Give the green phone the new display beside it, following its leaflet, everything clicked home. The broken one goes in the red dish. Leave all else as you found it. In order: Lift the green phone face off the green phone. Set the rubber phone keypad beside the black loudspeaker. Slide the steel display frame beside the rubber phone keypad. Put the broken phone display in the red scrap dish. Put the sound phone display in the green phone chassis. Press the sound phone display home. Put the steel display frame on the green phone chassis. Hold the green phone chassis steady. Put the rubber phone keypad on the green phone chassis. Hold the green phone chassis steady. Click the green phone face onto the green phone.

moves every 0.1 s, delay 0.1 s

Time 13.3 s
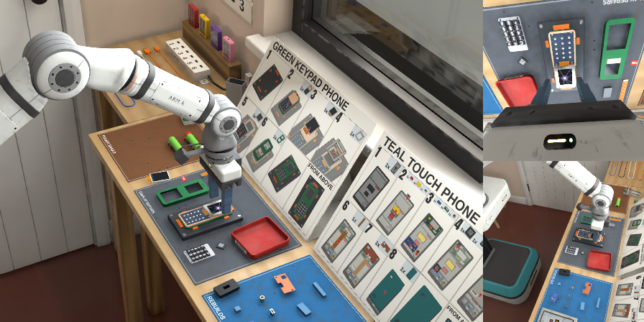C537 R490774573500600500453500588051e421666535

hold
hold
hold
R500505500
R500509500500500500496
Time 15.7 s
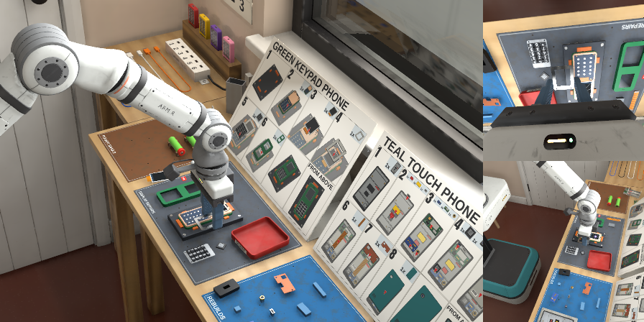C537 R485773556500600500453500588041e419658527

R489512463
R493517476
R497517489
R498513497
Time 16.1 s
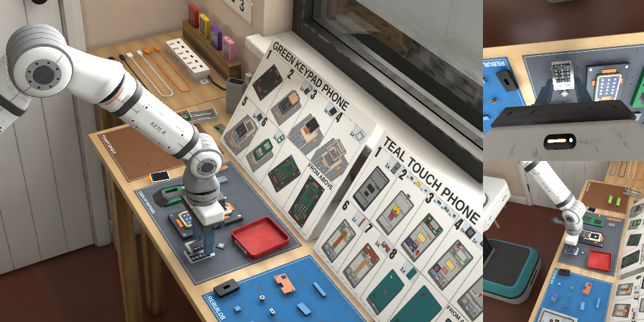C537 R482779543500600500453500588041e419655520

R499507500
R500502500
hold
hold
hold
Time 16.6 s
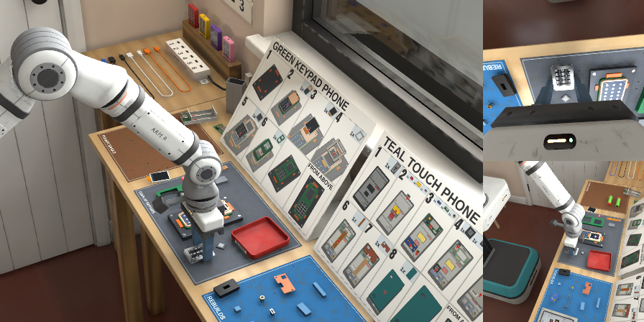C537 R482781542500600500453500588041e420657520

hold
R500500500500500500510
R500500500500500500509
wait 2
R500500500
hold
R500497501
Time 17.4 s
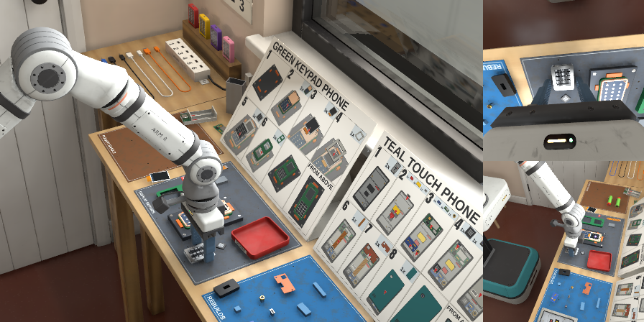C537 R482782543500600500453500588050e420657520

R500491502
R502484509500500500492
R505479521
R507482534
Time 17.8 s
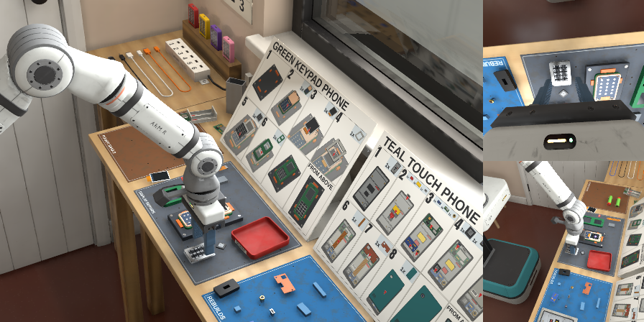C537 R482777545500600500453500588043e419655521

R510490543
R510498546
R510501545
R508502536
